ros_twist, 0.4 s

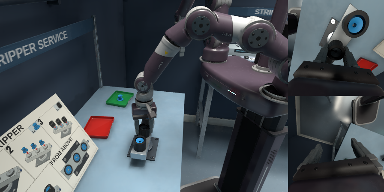R 69 -547 253, 0 0 -100, 0 100 0, 94. L 474 -30 102, 0 0 -100, 99 -17 0, 48. Base. Camera 683 601 638, -27 -83 -49, -95 31 0

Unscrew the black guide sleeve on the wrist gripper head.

right_twist: {linear: {x: 0.000, y: 0.000, z: 0.000}, angular: {x: 0.00, y: 0.00, z: 0.00}}
right_gripper: {position: 0.094}
left_twist: {linear: {x: 0.000, y: 0.000, z: 0.001}, angular: {x: 0.01, y: 0.00, z: 2.05}}
left_gripper: {position: 0.038}
cmd_vel: {linear: {x: 0.000, y: 0.000}, angular: {z: 0.000}}
